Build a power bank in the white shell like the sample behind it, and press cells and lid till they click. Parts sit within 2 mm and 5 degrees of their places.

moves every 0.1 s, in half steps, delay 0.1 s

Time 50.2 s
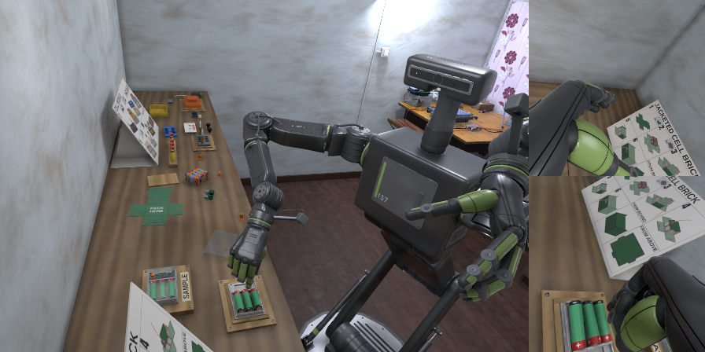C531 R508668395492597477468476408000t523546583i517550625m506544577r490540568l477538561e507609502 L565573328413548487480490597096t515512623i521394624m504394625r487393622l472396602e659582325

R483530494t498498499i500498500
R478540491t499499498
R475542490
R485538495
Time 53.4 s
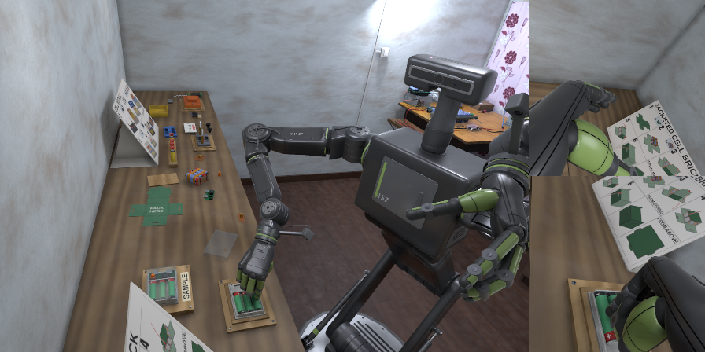C531 R513680395491597476469474409000t521544581i518544623m506543575r490540566l478538560e507619501 L565573328413548487480490597096t515512623i521394624m504394625r487393622l472396602e659582325

hold
R500520504i499504502
R498502505
R490474502i499505502
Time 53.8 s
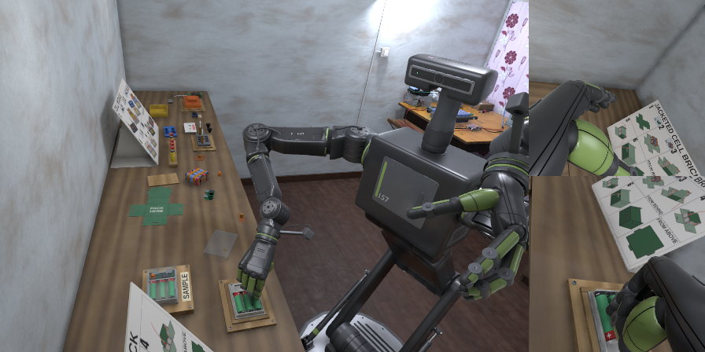C531 R513680395492597476468475409000t521544581i518546624m506543575r490540566l478538560e507619501 L565573328413548487480490597096t515512623i521394624m504394625r487393622l472396602e659582325

R482448498i499506502
R480440499i500502501
R482450503i500498499
R486470503
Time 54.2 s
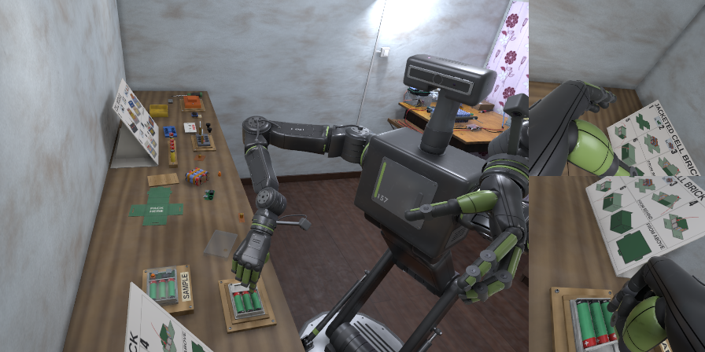C531 R510671395492597477468476408000t521544581i517550625m506543575r490540566l478538560e507613502 L565573328413548487480490597096t515512623i521394624m504394625r487393622l472396602e659582325

R494486500
hold
R500498500
hold
